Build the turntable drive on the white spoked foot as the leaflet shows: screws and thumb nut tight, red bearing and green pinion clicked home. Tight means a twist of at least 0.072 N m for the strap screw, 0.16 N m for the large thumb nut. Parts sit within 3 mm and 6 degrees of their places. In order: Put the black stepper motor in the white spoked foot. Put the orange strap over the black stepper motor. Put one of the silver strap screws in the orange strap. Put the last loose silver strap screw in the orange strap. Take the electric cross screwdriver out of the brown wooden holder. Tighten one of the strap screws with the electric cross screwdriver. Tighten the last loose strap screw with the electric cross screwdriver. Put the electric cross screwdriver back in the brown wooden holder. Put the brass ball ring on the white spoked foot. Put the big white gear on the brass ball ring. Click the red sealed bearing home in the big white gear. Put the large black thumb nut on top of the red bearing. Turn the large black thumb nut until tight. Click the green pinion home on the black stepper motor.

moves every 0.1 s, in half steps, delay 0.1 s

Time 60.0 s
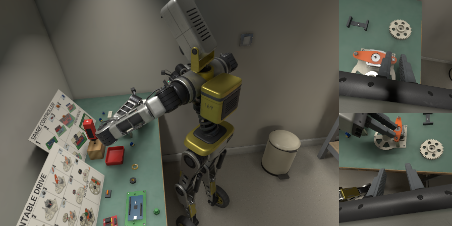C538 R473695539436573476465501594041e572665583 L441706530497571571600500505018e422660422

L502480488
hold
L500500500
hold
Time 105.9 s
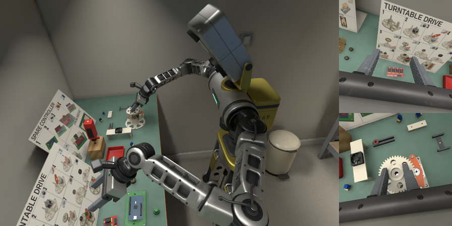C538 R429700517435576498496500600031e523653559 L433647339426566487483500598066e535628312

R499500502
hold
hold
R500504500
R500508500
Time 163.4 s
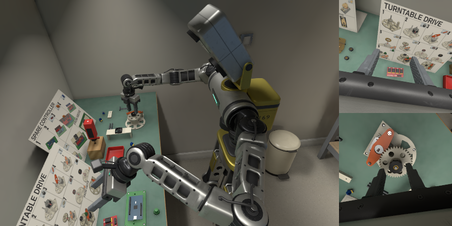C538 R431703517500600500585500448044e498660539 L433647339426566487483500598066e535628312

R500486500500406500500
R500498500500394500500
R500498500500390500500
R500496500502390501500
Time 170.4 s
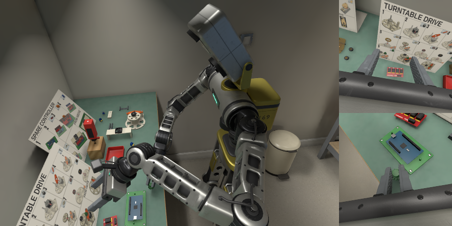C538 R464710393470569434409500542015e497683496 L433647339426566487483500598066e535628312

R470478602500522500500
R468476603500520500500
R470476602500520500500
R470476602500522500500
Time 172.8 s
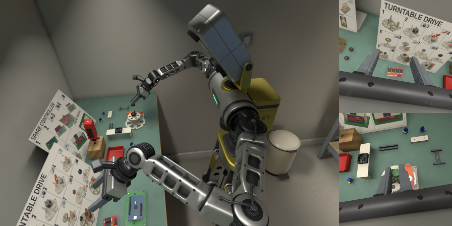C538 R429693524429569484479501598015e531644564 L433647339426566487483500598066e535628312

R493552526
R497544510500502500500
R499528502
hold
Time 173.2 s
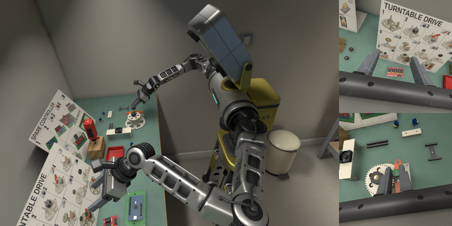C538 R427703529429569487482501598015e531648564 L433647339426566487483500598066e535628312

hold
hold
R502502501
R502506501499502497500
R502510501
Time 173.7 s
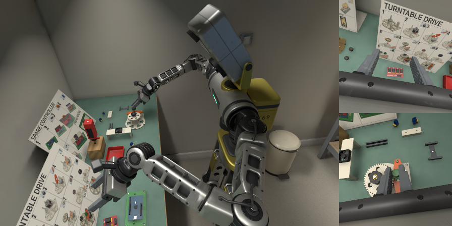C538 R427704529429569487482500598015e531648563 L433647339426566487483500598066e535628312

R500512500
R500512500
R500512500
R500512500
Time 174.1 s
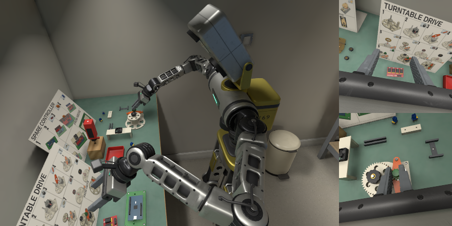C538 R428707529429570487483501599015e531650563 L433647339426566487483500598066e535628312

R500510500
R500510500
R500510500
R500510500
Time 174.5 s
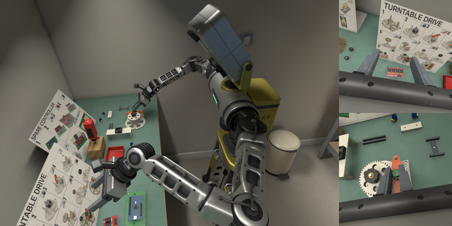C538 R428709529429570487483501599015e531651563 L433647339426566487483500598066e535628312

R500508500
R502508501
hold
R500510500
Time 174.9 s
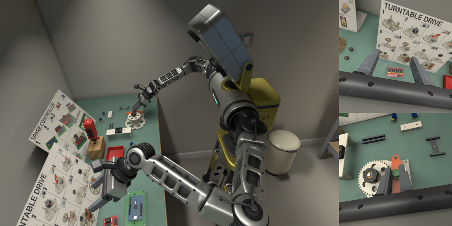C538 R428710529429569487483501599015e531651562 L433647339426566487483500598066e535628312

R500512500
R500502500500500500500
hold
hold
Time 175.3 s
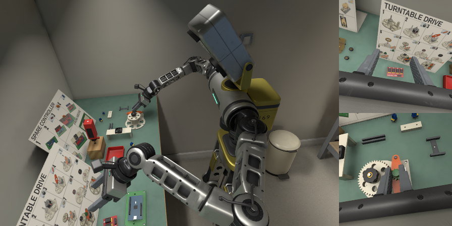C538 R428710529429569487483501599015e531652562 L433647339426566487483500598066e535628312

hold
hold
hold
R500500500
R500498500
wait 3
R500498500498500499514
R500498500500500500513
R502500501501500498500
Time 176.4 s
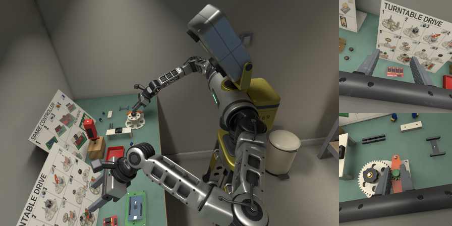C538 R428709529429569487483501599029e531651562 L433647339426566487483500598066e535628312

hold
R500496500
R504476502
R510450503
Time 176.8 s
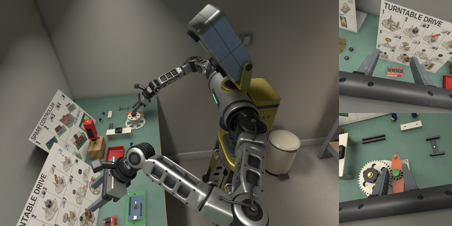C538 R428709529430570487483501599028e531651563 L433647339426566487483500598066e535628312

R521426502
R532416504
R534420505
R529434504
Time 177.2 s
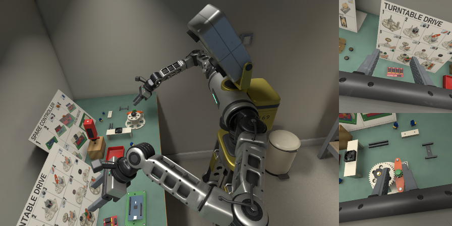C538 R432695530429570487483501599028e535640566 L433647339426566487483500598066e535628312

R516462504
hold
R500500500
hold
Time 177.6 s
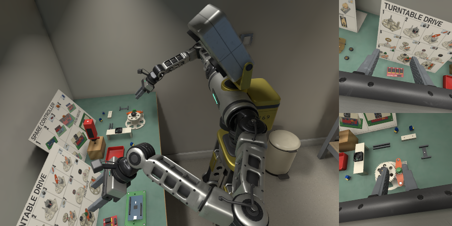C538 R436685531429570487483501599028e539631567 L433647339426566487483500598066e535628312

hold
hold
hold
hold
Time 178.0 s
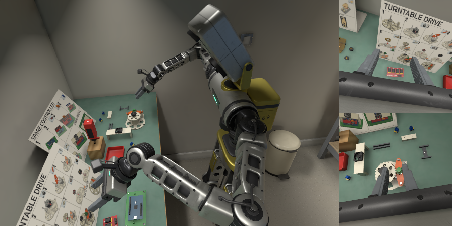C538 R436685531429570487483501599028e539631567 L433647339426566487483500598066e535628312

hold
hold
hold
hold
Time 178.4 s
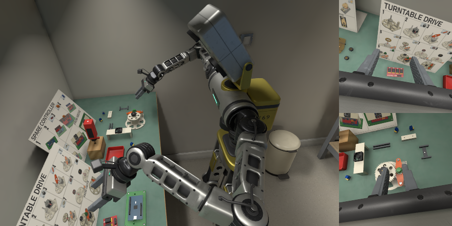C538 R436686531429570487483501599028e539631567 L433647339426566487483500598066e535628312

done
